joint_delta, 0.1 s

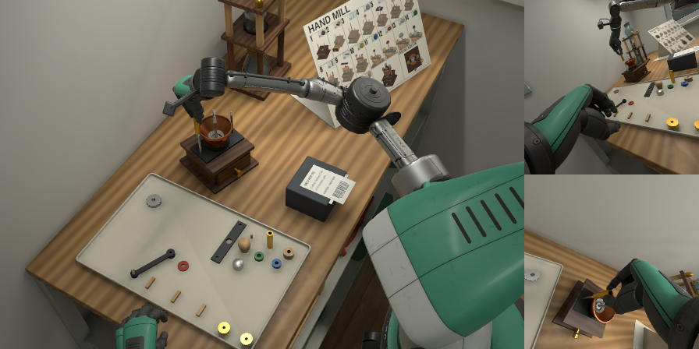R joints 121 49 -89 73 62 -92 50, 649 -389 1067, -6 -12 -99, 83 -56 1, 3, tips 15 33 124, 16 56 126, 7 45 63, -10 43 56, -22 42 51. L joints 66 47 -42 94 114 -57 -35, 564 85 968, 1 -55 -83, -41 76 -51, 16, tips 15 -32 124, 21 -62 125, 4 -62 125, -13 -63 122, -28 -65 109. Torso joints 176. Base. Camera 256 473 2004, 16 -61 -78, -97 -25 -1

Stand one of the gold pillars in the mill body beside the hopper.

R495504500506498503504497t501510497i501490496m500500501r500499500l500500500 L500500500500500500500501t500500500i500500500m500499500r500499500l500501500 B500500500
